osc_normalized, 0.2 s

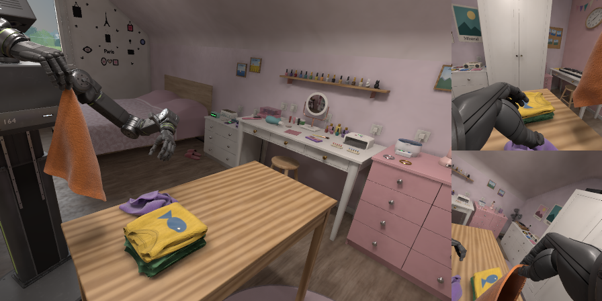R 489 -49 1283, 27 32 -91, 86 33 37, 0, tips 11 31 105, 14 42 105, 4 43 107, -10 38 102, -23 39 92. L 521 211 1012, -7 -72 -70, -95 26 -18, 60, tips 12 -3 105, 18 -75 106, 3 -75 105, -11 -76 102, -23 -75 92. Base. Camera 1137 -393 1387, -43 82 -37, 86 50 8

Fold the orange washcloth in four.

[0.001, -0.043, -0.002, 0.002, -0.001, 0.010, 1.00, 0.000, 0.000, 0.000, 0.000, 0.000, 0.000, 0.000, 0.000, 0.000, 0.000, 0.000, 0.000, 0.000, 0.000, 0.000, 0.003, 0.001, -0.002, 0.000, 0.000, 0.000, -0.49, 0.000, 0.000, 0.000, 0.000, 0.000, 0.000, 0.000, 0.000, 0.000, 0.000, 0.000, 0.000, 0.000, 0.000, 0.000, 0.009, 0.068, -0.015]
